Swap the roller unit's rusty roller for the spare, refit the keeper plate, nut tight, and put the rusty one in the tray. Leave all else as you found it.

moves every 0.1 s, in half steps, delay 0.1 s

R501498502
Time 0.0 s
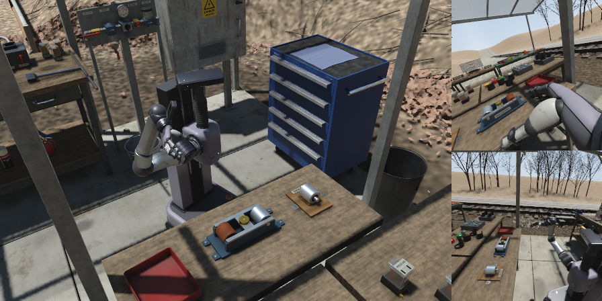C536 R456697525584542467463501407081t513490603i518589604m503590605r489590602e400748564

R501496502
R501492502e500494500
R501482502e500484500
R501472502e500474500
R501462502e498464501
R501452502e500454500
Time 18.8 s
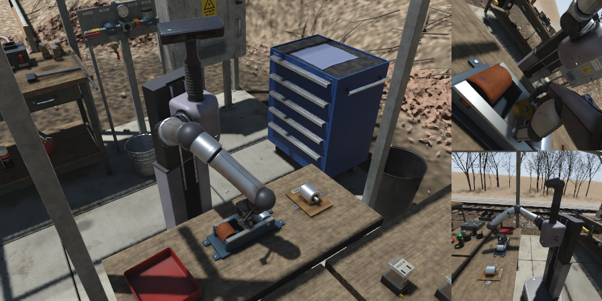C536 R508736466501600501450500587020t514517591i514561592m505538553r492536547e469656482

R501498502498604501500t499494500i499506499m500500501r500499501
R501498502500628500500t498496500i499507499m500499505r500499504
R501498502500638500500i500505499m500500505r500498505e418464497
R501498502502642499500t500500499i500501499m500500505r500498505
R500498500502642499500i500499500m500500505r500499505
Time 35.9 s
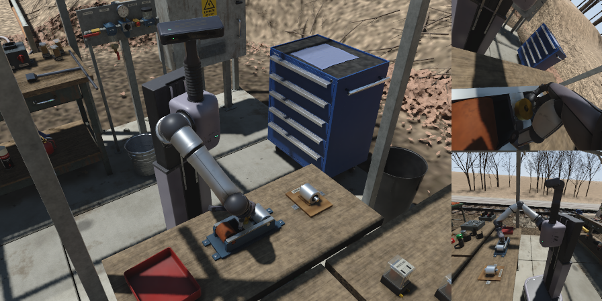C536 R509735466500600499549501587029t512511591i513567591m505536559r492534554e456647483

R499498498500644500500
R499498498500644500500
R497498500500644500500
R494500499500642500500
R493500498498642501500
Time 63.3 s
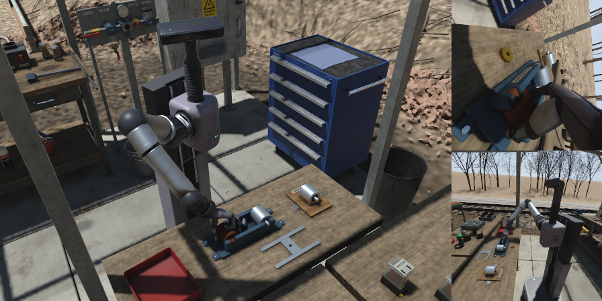C536 R492740457515594469585503552064t513503605i519580607m505579605r491534555e425644486

Rm500502500
Ri501504498
Rt500503500i501503498m500496500
Rt500506500i501504498m500495500
Ri500508498m500495500
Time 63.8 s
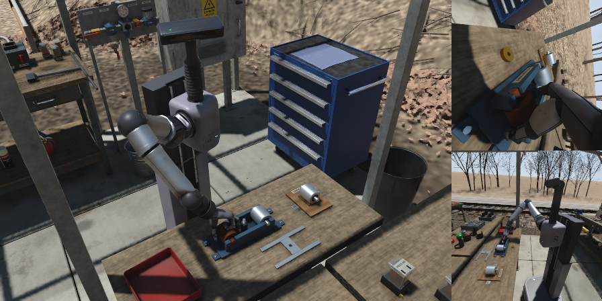C536 R492740457515594469585503552067t513500604i520579607m505579605r491534556e425645485

Rt500506500m500495500
Rt500505500m500495500
Rt500505500m500495500
Rt500501500m500499500
Rt501516499i500492502m500493499r500500498
Rt502532494i499484504m500485497
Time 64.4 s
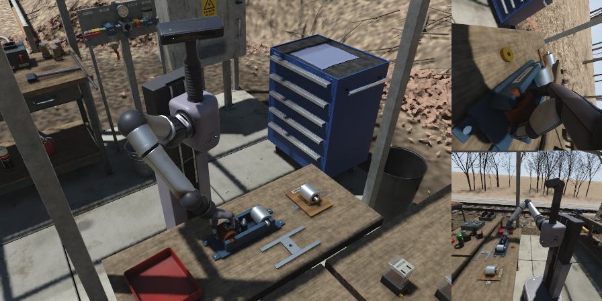C536 R492740457515594469585503552060t513507604i520587605m505572605r491534556e425645485

Rt503543487i499478503m499479495r500500497
R503496503t503540487m499478494
R505478503t503540486i499486500m499474493r500500498e510482512
R504456502r500500498
R504428502r500500498
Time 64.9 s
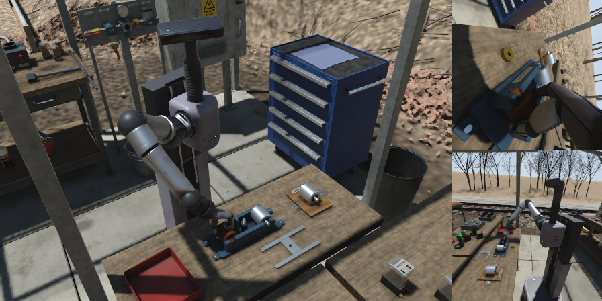C536 R492740457515594469586503552049t514511605i519574608m505572605r491534553e425644486

R504406499t502541485i500489500r500500498
R510406468498500501500
R516414428t500540485i500488500r500501498
R524440387498500501500
R530466365498500501500
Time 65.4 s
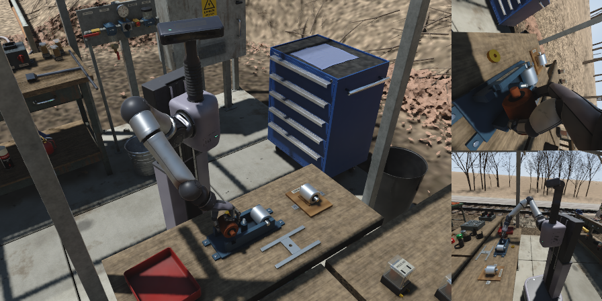C536 R493727452514594469585504552049t516512605i519574608m505573606r491534550e428637492

R531498364t499539485m500474492r500501498
R527528375e568578429
R521564411
R511592450497502500500t498539485r500501499
R503592482
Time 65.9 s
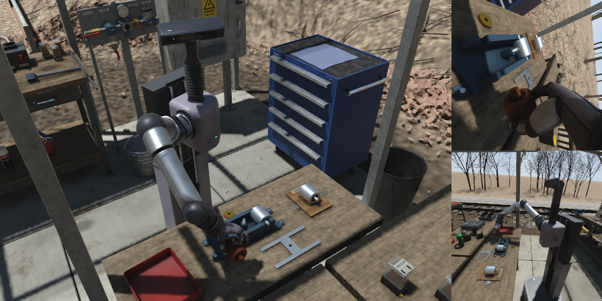C536 R499729427513594469585505552049t515512605i519574607m505573606r491535547e441648481

R499574498
R498550504497500500500
R499532506497500500500
R501516504
hold
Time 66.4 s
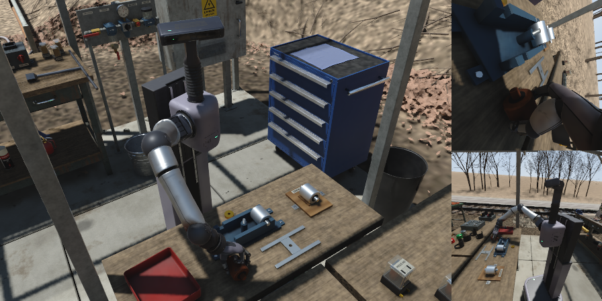C536 R499744424513594469585505552049t513512605i520574608m506573605r491536547e443658475

R498502504
hold
hold
R498506501t501521496i500494500m500486497
R498504501t501500500i501500500m500499500
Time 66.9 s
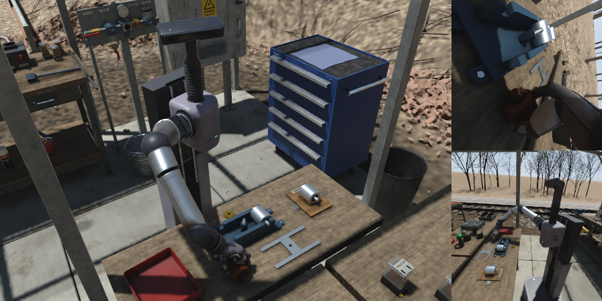C536 R499745424513594468585505552049t511512604i519573607m505573605r491536547e443659474

Rt501499500i500502500m500501500
R501502502t501498500i500503501m500502501
R501498502t501498500i500504500m500504500
R503490503t501491499i500506499m500507500r500499502
R500468503t501486499i500508498r500499504
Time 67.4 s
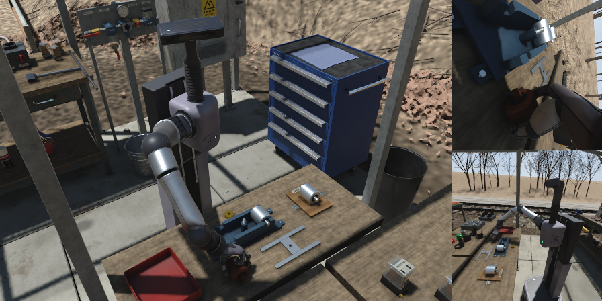C536 R499746424513594468585505552056t511508604i520577608m506576606r491536547e443659474

R500440503t501491500i500509498m500502500r500499504
R502400506502500499500t501497500i500507498r500499505
R511374514503498497500i500503500r500499504e496434537
R538384544505498493500t500502500i500499500r500499504e504430543
R569414578505498493500i500496501
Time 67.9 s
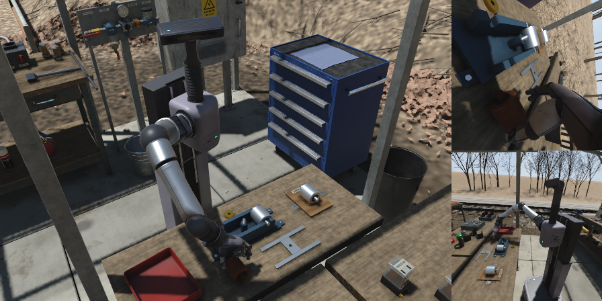C536 R500733425514594469585505552074t513497604i520587605m506580606r491534553e442652478

R594452606506498492500t500501501i500498500
R608476621505498493500i500498499
R612492625505498493500i500500499
R612496628506498495500i501501499
R613498630506498495500i501502498
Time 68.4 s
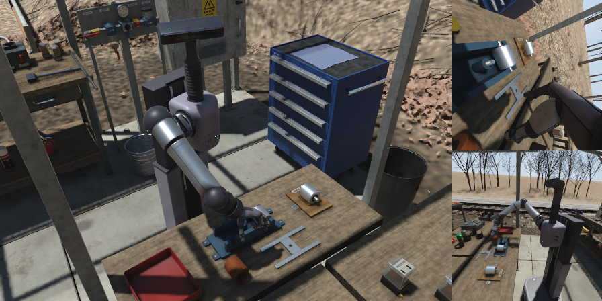C536 R517722443519594472585499553068t512499605i519578607m506580606r491534555e446642485

R614498631506498492500e556486524
R616500630506498492500i500502498
R615500628506498492500i500501499
R613500630505498493500
R613500630505498493500
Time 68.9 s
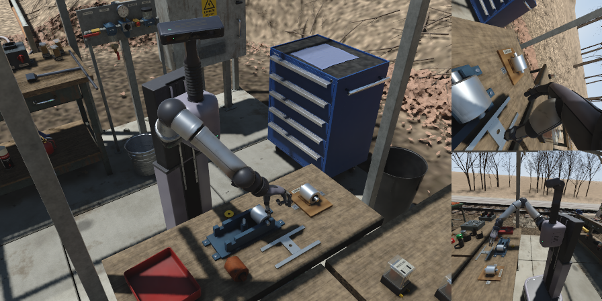C536 R537722466523594476584494554069t512499605i520580605m506580606r491534555e457639490

R613498630505498493500
R615498628506498492500
R611500624506498492500
R601504614
R575514586505500493500
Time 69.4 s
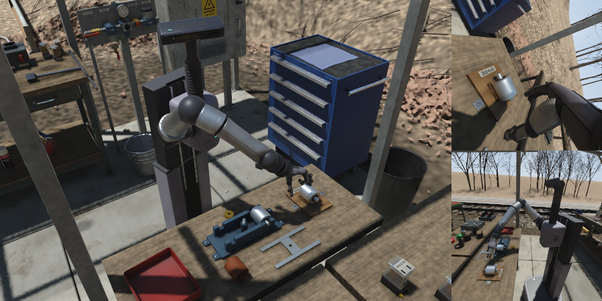C536 R559722490527594479583489554069t512499605i520580605m506580606r491534555e472641496

R548524559
R524526529
R509522514
hold
hold
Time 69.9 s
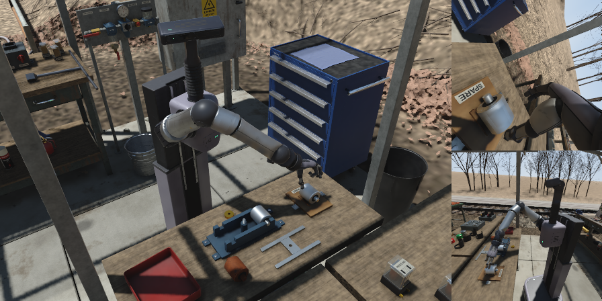C536 R572726504529594482583484554069t512499605i520580605m506580606r491534555e480645498

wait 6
R498500501
hold
hold
hold
R501518502502502499500
R503538503502506499500
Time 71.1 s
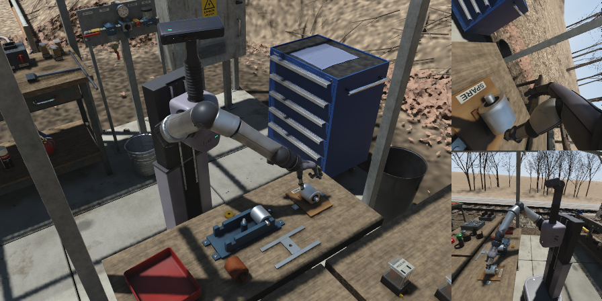C536 R572727504530594482583484554069t512499605i520580605m506580606r491534555e480646497

R501556502
R501564502
R500562503
R500556503
R500538503
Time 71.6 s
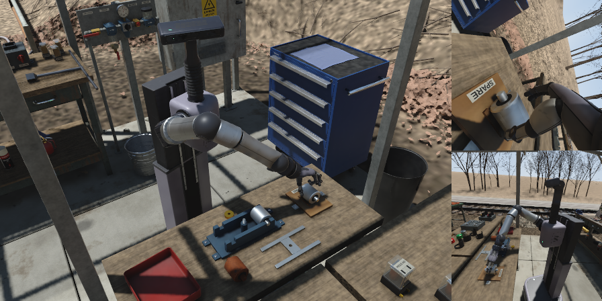C536 R572737505530594482584484552069t512499605i520580605m506580606r491534555e482655491

hold
hold
hold
hold
Rt500502500i500496500m500496500
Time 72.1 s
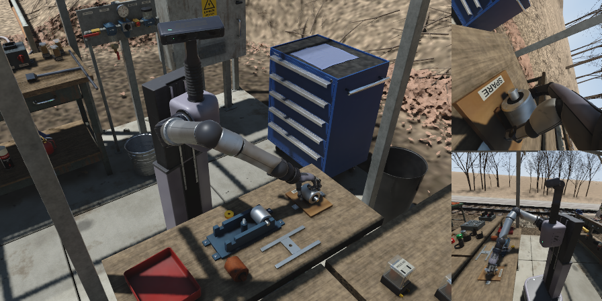C536 R572742505530594482584483552069t512499605i520580605m506580606r491534555e482659489

Rt500503500i500495500
Rt500503500i500495500m500496500
Rt500503500i500495500m500495500
Rt500503500i500495500m500495500
Ri500495500m500495500
Rt500503500i500501500m500495500
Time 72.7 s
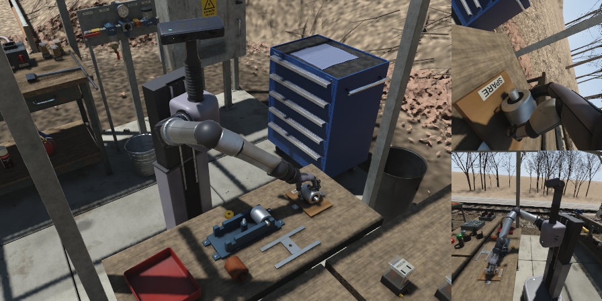C536 R572742505530594482584483552057t513503605i520573605m505573606r491534555e482659489

Rt500503500i500502500m500495500
Ri500502500m500499500
Rt500506500i500495500m500496499
Rt501523498i499486499m500488497r500500498
Rt503538491i498479497m499480494
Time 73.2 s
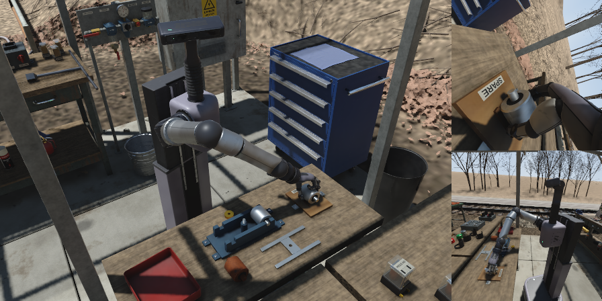C536 R572742505530594482584483552053t513505605i520572605m505571606r491534555e482659489

R498496501t503541488i498480496m499478493r500500497
R498478501t504542487i498478496m499477493
R498456501r500500498
R501424502t503541487r500500498
R496398501498500501500r500500498
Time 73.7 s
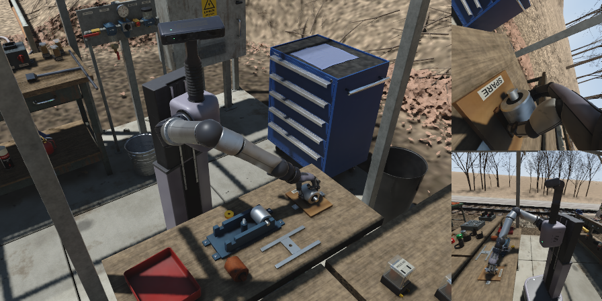C536 R572741504529594482584484552049t515507605i520569605m505568605r491534552e482658489

R470382491497500505500t500543486r500501498e473396568
R442392473495500507500e454398561
R408420451495502507500t499543486r500501498e430418531
R386452436495502507500e415442500
R373476426495502507500e406460483
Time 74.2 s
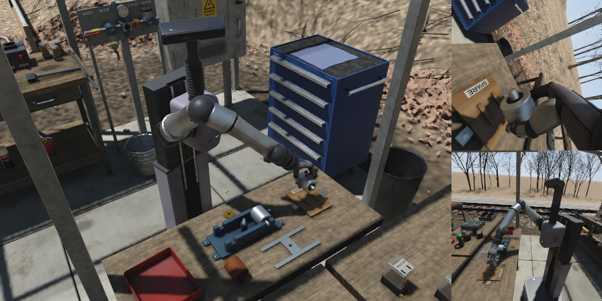C536 R566723501527594480584487552049t515507605i520569605m505568605r491535549e475641499

R368488427496500508500t499542487r500501499e404470480
R367492425496500508500e405476484
R367492428496500508500e406480492
R367492428494500508500e409482499
R367492428494500508500e413484504
